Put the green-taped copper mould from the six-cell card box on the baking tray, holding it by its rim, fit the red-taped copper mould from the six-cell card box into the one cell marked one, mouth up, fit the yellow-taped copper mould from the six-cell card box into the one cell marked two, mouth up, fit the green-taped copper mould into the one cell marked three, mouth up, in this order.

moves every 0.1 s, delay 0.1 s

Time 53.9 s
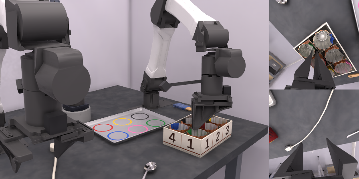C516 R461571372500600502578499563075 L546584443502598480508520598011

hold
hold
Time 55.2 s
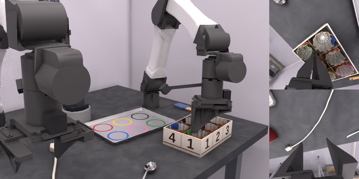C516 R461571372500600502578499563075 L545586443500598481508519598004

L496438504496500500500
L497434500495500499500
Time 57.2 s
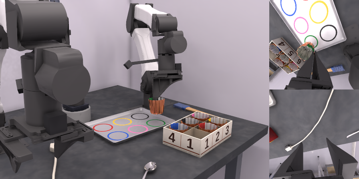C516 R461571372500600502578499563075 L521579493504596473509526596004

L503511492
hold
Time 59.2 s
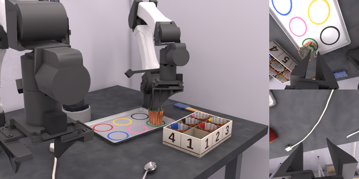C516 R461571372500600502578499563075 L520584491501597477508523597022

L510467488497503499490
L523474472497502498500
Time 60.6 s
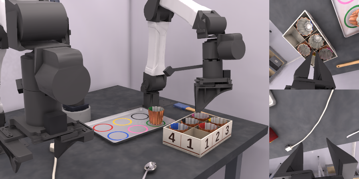C516 R461571372500600502578499563075 L555578457506597477509523597012

L509518497503500500500
L505514501503501500500
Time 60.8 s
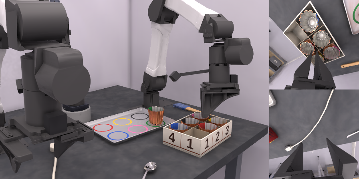C516 R461571372500600502578499563075 L557580455506597478508522597012

hold
hold
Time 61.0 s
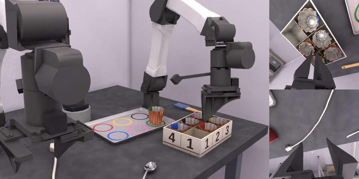C516 R461571372500600502578499563075 L557582455505598479508520598012

hold
L502507498500500501500
L500508494499501502500
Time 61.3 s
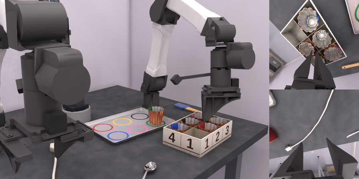C516 R461571372500600502578499563075 L557582455505598479509520598012

L500509494499501503500
L500510494
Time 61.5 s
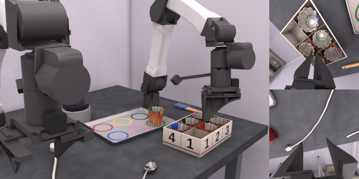C516 R461571372500600502578499563075 L557583455505598479509520598012

L500510495
L500510495499500503500
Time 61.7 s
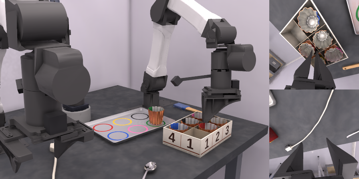C516 R461571372500600502578499563075 L557584455504598479509520598012

L500512496500500503500
L499514497501500504500
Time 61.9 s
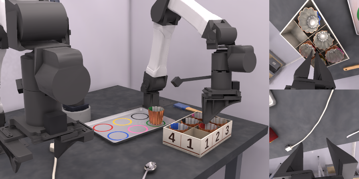C516 R461571372500600502578499563075 L557584454504598479509521597012

L499514498
hold
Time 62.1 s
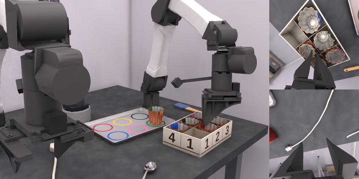C516 R461571372500600502578499563075 L556586454502598480509520598012

hold
hold
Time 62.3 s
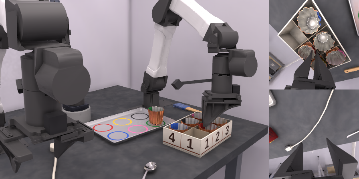C516 R461571372500600502578499563075 L556586454502598480509520598012

L500506499500500501488
hold
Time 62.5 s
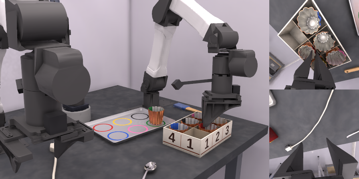C516 R461571372500600502578499563075 L556586454502598480509520598011

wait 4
L497496504
L495486507499500501500
L495471507498500500500
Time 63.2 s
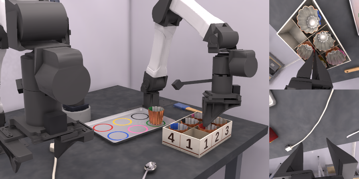C516 R461571372500600502578499563075 L557586454502598480509520598004

L496456505
L495444502497501499500
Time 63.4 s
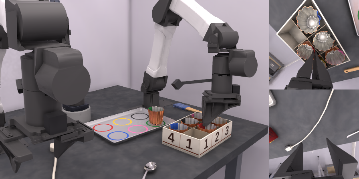C516 R461571372500600502578499563075 L556584455502598480508519598004

L495439496
L494449492498499499500
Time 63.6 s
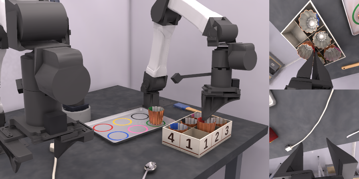C516 R461571372500600502578499563075 L556579454502598480509520598004

L491464490502497500500
L484479487504496501500
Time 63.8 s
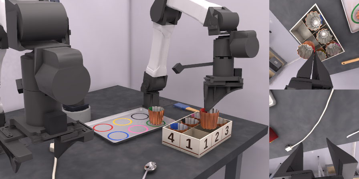C516 R461571372500600502578499563075 L556572452503597477509522597004

L478489484
L476497479506497502500
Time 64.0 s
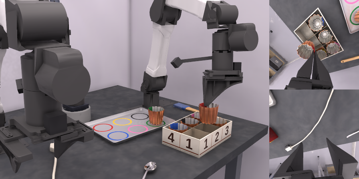C516 R461571372500600502578499563075 L554569451504597478509522597004

L476504476
L481506474503498500500
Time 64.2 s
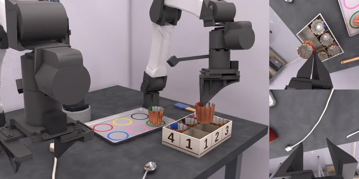C516 R461571372500600502578499563075 L551568448503598479509520598004

L487506473500499499500
L491508482500499499500
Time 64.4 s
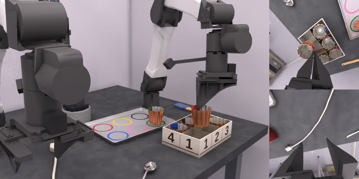C516 R461571372500600502578499563075 L548570445502598481509518598004

L496511490501499500500
L499510494501498500500
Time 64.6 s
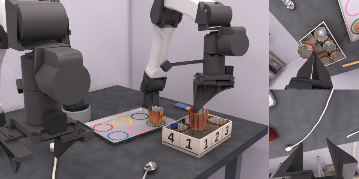C516 R461571372500600502578499563075 L546571444502598483509517598004

hold
hold
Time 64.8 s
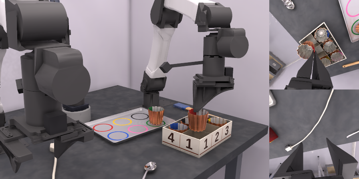C516 R461571372500600502578499563075 L546571443502598483508517598004

hold
L498506494497500500500
L497509492494500501500
